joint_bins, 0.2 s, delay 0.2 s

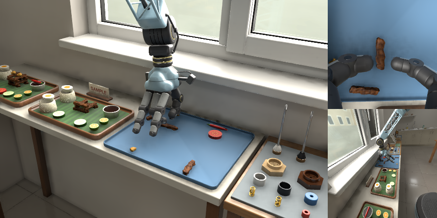R joints 33 61 21 84 -41 46 -165, 758 -298 833, -8 -15 -98, -99 11 7, 26, tips 0 -26 158, 30 124 157, 0 23 160, -30 123 158. Torso joints 586. Camera -68 -688 1336, 80 39 -45, 45 -89 2

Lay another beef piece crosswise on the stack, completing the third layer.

128 129 127 128 127 127 129 25 128 128 128 128 128 128 128 127 128 128 128 128 128
